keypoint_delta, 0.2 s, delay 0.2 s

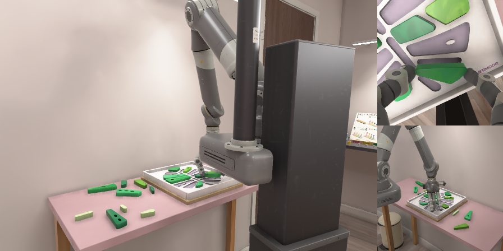R 114 336 1080, 3 100 0, 99 -3 10, 71, tips 0 -49 176, 30 126 156, 0 46 179, -30 126 155. Base. Camera 1259, 0 12 99, 100 -1 0

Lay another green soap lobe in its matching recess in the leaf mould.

R500508500512500501484502498t500507499i500500500m500489499 B500500500
